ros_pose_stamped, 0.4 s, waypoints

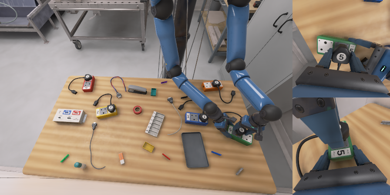R 638 108 877, 53 59 -62, 75 -67 0, 70. L 660 136 931, 2 -2 -100, -66 -75 0, 54. Base. Camera 786 -441 1701, -52 9 -85, 21 98 -3
right_pose: {position: {x: 0.6381, y: 0.1082, z: 0.8769}, orientation: {x: -0.820, y: -0.367, z: -0.400, w: 0.179}}
right_gripper: {position: 0.0698}
left_pose: {position: {x: 0.6601, y: 0.1355, z: 0.9311}, orientation: {x: 0.935, y: -0.354, z: 0.015, w: 0.005}}
left_gripper: {position: 0.0540}
base: {forward: 0.0000, left: 0.0000, turn_left: 0.000}

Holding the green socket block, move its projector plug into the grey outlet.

right_pose: {position: {x: 0.6377, y: 0.1081, z: 0.8762}, orientation: {x: -0.821, y: -0.367, z: -0.400, w: 0.179}}
right_gripper: {position: 0.0597}
left_pose: {position: {x: 0.6599, y: 0.1357, z: 0.9071}, orientation: {x: 0.935, y: -0.354, z: 0.015, w: 0.005}}
left_gripper: {position: 0.0443}
